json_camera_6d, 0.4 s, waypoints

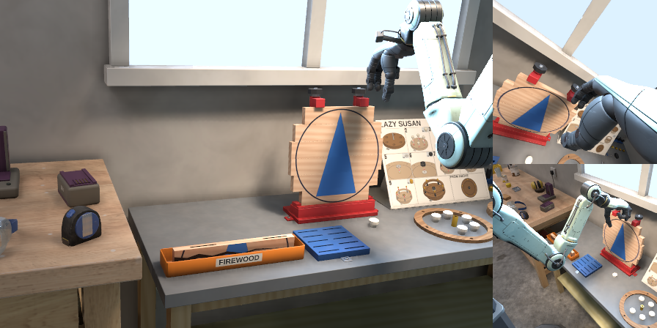R 371 -205 1461, -7 89 45, -13 -45 88, 70, tips 19 11 148, 31 100 150, 8 100 150, -13 48 79. Base. Camera 638, 6 -95 -31
{"arm": {"position": [0.371, -0.205, 1.461], "rotation": [-0.989, -0.003, -0.145, -0.128, -0.454, 0.882], "gripper": 0.070, "thumb": [0.019, 0.011, 0.148], "index": [0.031, 0.100, 0.150], "middle": [0.008, 0.100, 0.150], "ring": [-0.013, 0.048, 0.079]}, "base": [0.000, 0.000, 0.000]}

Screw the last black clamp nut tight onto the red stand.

{"arm": {"position": [0.376, -0.192, 1.436], "rotation": [-0.941, 0.067, -0.332, -0.321, -0.487, 0.812], "gripper": 0.070, "thumb": [0.019, 0.012, 0.148], "index": [0.031, 0.100, 0.150], "middle": [0.008, 0.100, 0.150], "ring": [-0.013, 0.049, 0.079]}, "base": [0.000, 0.000, 0.000]}
